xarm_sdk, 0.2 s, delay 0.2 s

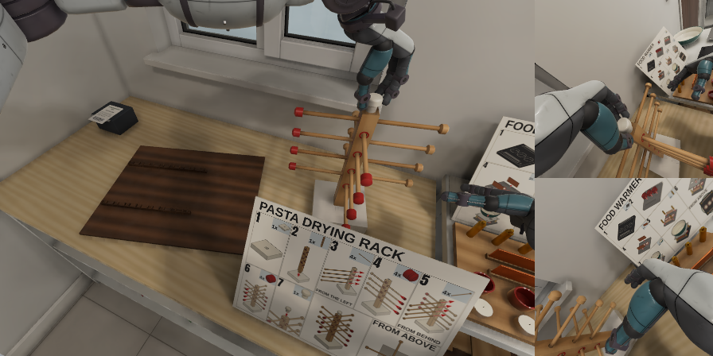R 654 -282 237, 45 81 -38, 67 -58 -46, 119, tips 22 -13 152, 30 130 154, 6 130 155. L 721 -50 397, 0 -2 -100, -74 67 -1, 34, tips 22 -31 153, 34 -85 155, 9 -85 155. Base. Head 17 48. Camera 188 22 688, 64 19 -74, 29 -96 0
right.set_servo_cartesian([654.2, -281.8, 236.6, -129.6, -53.6, 4.8])
right.set_gripper_position(850)
right.move_thumb(21.7, -13.4, 151.6)
right.move_index(29.8, 129.7, 153.5)
right.move_middle(6.0, 130.1, 154.7)
left.set_servo_cartesian([720.6, -49.5, 396.9, -179.3, -1.0, -132.2])
left.set_gripper_position(243)
left.move_thumb(21.5, -30.5, 153.3)
left.move_index(33.5, -84.8, 154.8)
left.move_middle(9.2, -85.1, 154.6)
base.move(0.0, 0.0, 0.0)
head.move(16.7, 47.8)

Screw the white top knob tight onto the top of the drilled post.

right.set_servo_cartesian([654.8, -281.7, 236.7, -129.7, -53.6, 4.8])
right.set_gripper_position(846)
right.move_thumb(22.0, -13.5, 151.7)
right.move_index(29.7, 129.9, 153.8)
right.move_middle(6.1, 129.7, 154.5)
left.set_servo_cartesian([719.4, -51.3, 396.0, -179.3, -0.5, -88.5])
left.set_gripper_position(242)
left.move_thumb(21.7, -30.3, 153.3)
left.move_index(33.5, -84.7, 154.8)
left.move_middle(9.2, -85.0, 154.6)
base.move(-0.1, 0.0, 0.0)
